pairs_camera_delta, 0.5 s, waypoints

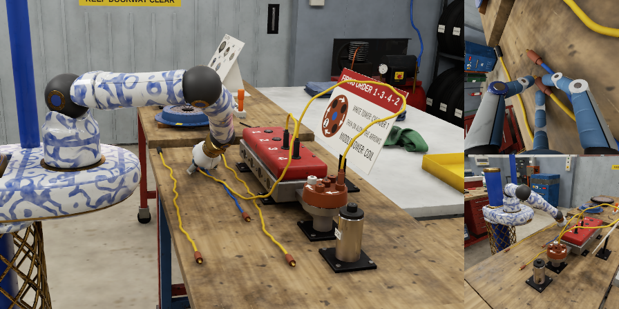R -114 42 1789, -34 39 86, 26 92 -31, 20, tips 0 -22 147, 17 0 144, -14 5 144. Base. Camera 1437, 2 -95 -31

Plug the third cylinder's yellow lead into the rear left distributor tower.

position x=+1 y=+3 z=+1 rotation rx=-0.1 ry=+0.0 rz=+0.2 grip=+1 thumb thumb_x=+0 thumb_y=+6 thumb_z=-1 index index_x=-3 index_y=+11 index_z=+3 middle middle_x=-2 middle_y=+5 middle_z=+3 | base forward=+0 left=+0 turn_left=+0.0
